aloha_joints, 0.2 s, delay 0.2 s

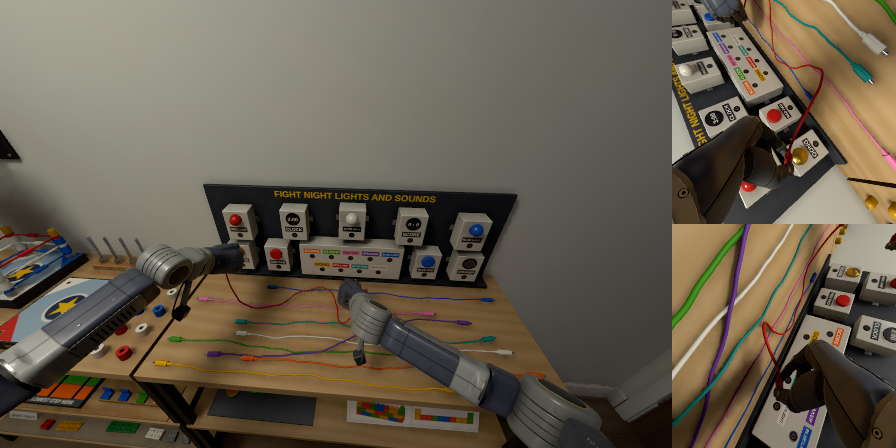R joints 20 52 -82 84 2 -58 -14, 616 -31 59, 71 -45 -54, 43 89 -17, 1, tips 14 35 124, 16 58 126, 6 45 65, -10 42 57, -22 41 52. L joints 69 73 -83 94 56 -45 -64, 615 365 168, 70 52 -50, -42 86 30, 1, tips 13 -35 124, 16 -59 125, 7 -45 65, -10 -42 58, -21 -41 53. Torso joints 545. Base. Camera 123 8 627, 84 7 -54, 8 -100 0
[1.210, 1.275, -1.457, 1.635, 0.974, -0.786, -1.125, 0.02, 0.013, -0.035, 0.124, 0.016, -0.059, 0.125, 0.007, -0.045, 0.065, -0.010, -0.042, 0.058, -0.021, -0.041, 0.053, 0.351, 0.909, -1.439, 1.472, 0.043, -1.009, -0.248, 0.01, 0.014, 0.035, 0.124, 0.016, 0.058, 0.126, 0.006, 0.045, 0.065, -0.010, 0.042, 0.057, -0.022, 0.041, 0.052, 0.545, 0.000, 0.000, 0.000]

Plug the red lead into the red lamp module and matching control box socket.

[1.184, 1.381, -1.417, 1.480, 1.446, -0.836, -1.663, 0.00, 0.015, -0.042, 0.122, 0.017, -0.051, 0.123, 0.007, -0.045, 0.064, -0.010, -0.043, 0.058, -0.021, -0.041, 0.053, 0.249, 1.045, -1.475, 1.340, 0.359, -0.811, -0.491, 0.00, 0.015, 0.048, 0.120, 0.018, 0.045, 0.121, 0.006, 0.045, 0.064, -0.010, 0.043, 0.057, -0.021, 0.041, 0.052, 0.545, 0.000, 0.000, 0.000]
